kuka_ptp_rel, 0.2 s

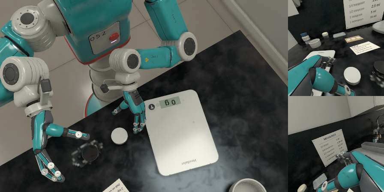R joints 92 68 -45 132 -133 87 -44, 371 -197 1247, 83 48 -29, 51 -86 3, 63, tips 10 -8 81, 14 69 82, 3 70 83, -8 70 80, -19 69 68. L joints 44 13 -66 131 3 -100 106, 296 -68 983, 20 -59 -78, -95 -31 0, 63, tips 10 8 81, 14 -69 82, 3 -70 83, -8 -70 80, -19 -69 68. Torso joints 393. Camera 495 -138 1743, -29 18 -94, 52 85 0

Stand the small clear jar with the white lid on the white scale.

L: PTP_REL {A1 -0.06, A2 0.14, A3 0.05, A4 0.26, A5 0.02, A6 -0.11, A7 -0.02}
